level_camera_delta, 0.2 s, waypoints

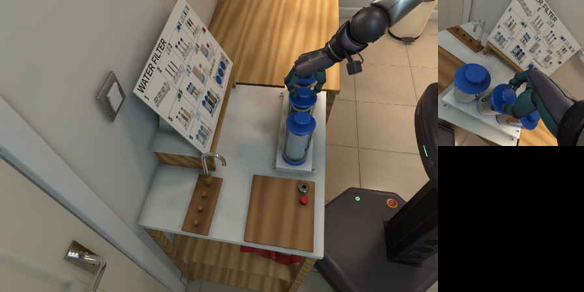R 183 649 621, 0 100 0, -99 0 16, 36, tips 15 21 124, 24 72 126, 6 73 125, -10 40 65, -21 39 59. Base. Camera 868, -8 82 57, 100 9 0

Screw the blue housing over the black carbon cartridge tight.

R500500501500507499483t503530491i498484496m500486496r500500497l500500498 B500499500
